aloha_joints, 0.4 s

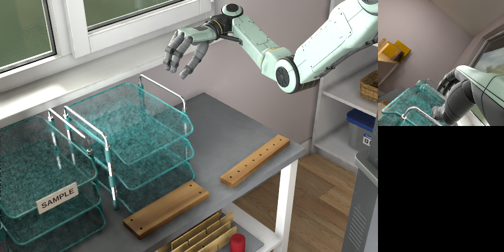R joints -10 33 70 82 -106 -80, 549 317 332, -27 61 -74, -31 68 67, 40, tips 19 27 148, 30 86 150, 8 86 149, -14 49 80. Torso joints 713. Base. Camera -743 680 1032, 79 -24 -56, -31 -95 -3
[-0.172, 0.580, 1.223, 1.436, -1.854, -1.389, 0.35, 0.019, 0.027, 0.148, 0.030, 0.086, 0.150, 0.008, 0.086, 0.149, -0.014, 0.049, 0.080, 0.713, 0.000, 0.000, 0.000]

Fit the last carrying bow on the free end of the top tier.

done
